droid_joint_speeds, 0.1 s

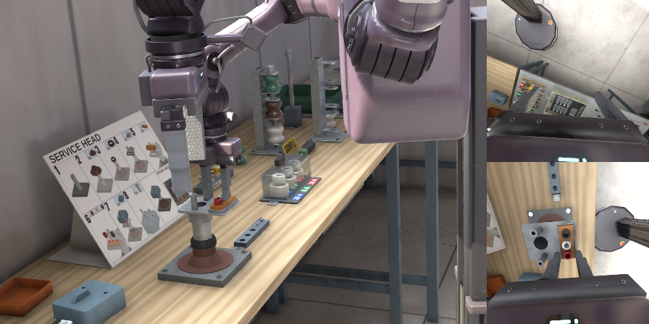R joints 88 63 -108 112 -71 -8 66, 407 -280 1012, 0 0 -100, -95 31 0, 30. L joints 17 134 -10 117 -77 42 111, 330 440 1307, 0 0 -100, 0 100 0, 110. Torso joints 900. Base. Camera 168 1335 1590, 10 -95 -30, -99 -8 -8

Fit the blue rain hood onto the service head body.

[0.18, 0.07, 0.15, 0.13, -0.28, 0.16, 0.09, 0.73, -0.01, 0.00, 0.00, 0.00, 0.00, 0.00, 0.00, 0.00, 0.000, 0.000, 0.000, 0.00]
